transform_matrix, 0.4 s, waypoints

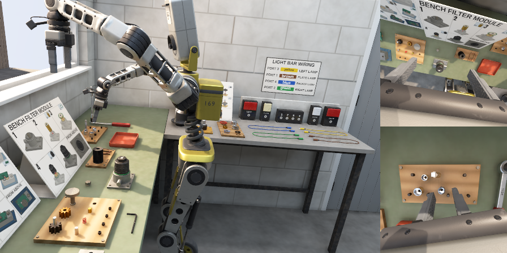R 533 -223 95, 25 6 -97, 22 -97 0, 36. L 486 296 448, 0 0 -100, 0 -100 0, 110. Base. Camera 68 1300 605, -5 -95 -32, -100 2 9
right matrix: 0.941 0.224 0.252 0.533 0.216 -0.975 0.059 -0.223 0.258 -0.001 -0.966 0.095; gripper: 0.036
left matrix: 1.000 0.001 0.000 0.486 0.001 -1.000 0.000 0.296 0.000 0.000 -1.000 0.448; gripper: 0.110
base: 0.000 0.000 0.000

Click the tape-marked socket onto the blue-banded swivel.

right matrix: 0.935 0.251 0.250 0.532 0.242 -0.968 0.066 -0.213 0.259 -0.002 -0.966 0.086
left matrix: 1.000 0.002 0.000 0.486 0.002 -1.000 -0.001 0.296 0.000 0.001 -1.000 0.448
